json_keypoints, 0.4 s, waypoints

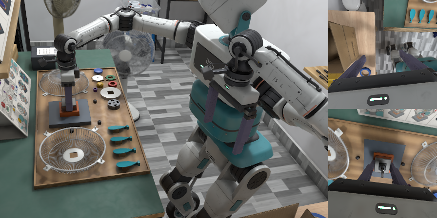R 561 -318 69, 1 0 -100, -19 -98 0, 56. L 282 278 307, 0 0 -100, 0 -100 0, 128. Base. Camera 788 804 865, -42 -70 -58, -89 45 10
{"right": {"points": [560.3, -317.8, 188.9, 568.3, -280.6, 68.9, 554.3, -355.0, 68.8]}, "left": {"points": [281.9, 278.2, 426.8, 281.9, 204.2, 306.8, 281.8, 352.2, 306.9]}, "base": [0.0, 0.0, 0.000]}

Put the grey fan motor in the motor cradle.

{"right": {"points": [559.4, -317.0, 188.5, 566.3, -284.7, 68.5, 554.2, -349.2, 68.4]}, "left": {"points": [281.2, 278.5, 427.0, 281.3, 204.5, 307.0, 281.2, 352.5, 307.0]}, "base": [-0.1, 0.0, 0.000]}
